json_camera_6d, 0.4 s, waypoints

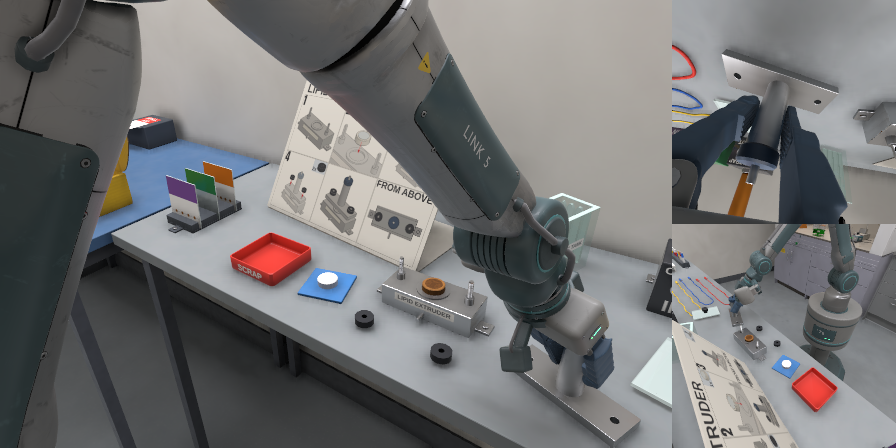R 281 157 565, 51 60 62, -52 -36 77, 32. Camera 473, -4 -88 -47
{"arm": {"position": [0.281, 0.157, 0.565], "rotation": [-0.685, 0.716, -0.133, -0.524, -0.358, 0.773], "gripper": 0.032}}

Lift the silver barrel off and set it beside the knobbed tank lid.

{"arm": {"position": [0.280, 0.158, 0.566], "rotation": [-0.685, 0.716, -0.133, -0.524, -0.358, 0.772], "gripper": 0.054}}
